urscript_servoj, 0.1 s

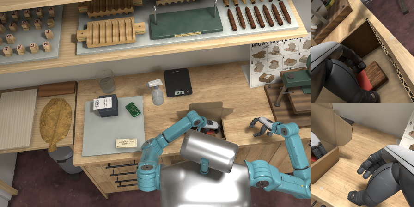R joints -10 51 24 124 80 -73 17, 375 -321 132, -7 50 -87, 99 14 0, 40, tips 15 20 124, 21 74 126, 4 75 125. L joints 49 4 -60 84 53 -67 -18, 428 -99 18, 0 0 -100, -21 98 0, 53, tips 15 -13 124, 21 -81 125, 4 -80 125. Torso joints 384. Base. Camera -391 107 1676, 53 6 -84, -1 -100 -8
servoj([-0.1674, 0.8896, 0.4181, 2.1563, 1.4030, -1.2701, 0.3018]) # right
rq_move(149) # right
set_thumb([0.015, 0.020, 0.124]) # right
set_index([0.021, 0.074, 0.126]) # right
set_middle([0.004, 0.075, 0.125]) # right
servoj([0.8635, 0.0777, -1.0531, 1.4608, 0.9166, -1.1777, -0.3136]) # left
rq_move(115) # left
set_thumb([0.015, -0.013, 0.124]) # left
set_index([0.021, -0.081, 0.125]) # left
set_middle([0.004, -0.080, 0.125]) # left
set_torso([0.384])
set_base([0.000, 0.000, 0.0000])

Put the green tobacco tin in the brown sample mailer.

set_thumb([0.015, 0.019, 0.124]) # right
servoj([0.8791, 0.0794, -1.0447, 1.4908, 0.9210, -1.2081, -0.2898]) # left
rq_move(114) # left
